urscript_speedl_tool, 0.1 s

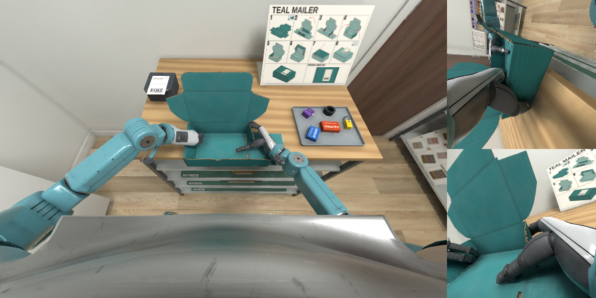R 68 529 339, -93 33 17, 9 -23 97, 96, tips 22 -12 123, 21 96 126, 4 106 125. L -129 525 332, -7 81 59, -100 -10 1, 23, tips 17 -35 124, 21 -75 126, 3 -71 130. Base. Head 0 62. Camera 549, 0 88 47, 100 0 0

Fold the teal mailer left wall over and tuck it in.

speedl(in_tool([0.000, 0.000, 0.000, 0.00, 0.00, 0.00]), a=5) # right
rq_move(1) # right
set_thumb([0.000, 0.000, 0.000]) # right
set_index([0.000, 0.000, 0.000]) # right
set_middle([0.000, 0.000, 0.000]) # right
speedl(in_tool([-0.012, -0.001, 0.000, 0.33, -0.01, -0.22]), a=5) # left
rq_move(236) # left
set_thumb([0.000, 0.000, 0.000]) # left
set_index([0.000, 0.000, 0.000]) # left
set_middle([0.000, 0.000, 0.000]) # left
set_base([0.000, 0.000, 0.00])
set_head([0.00, 0.00])
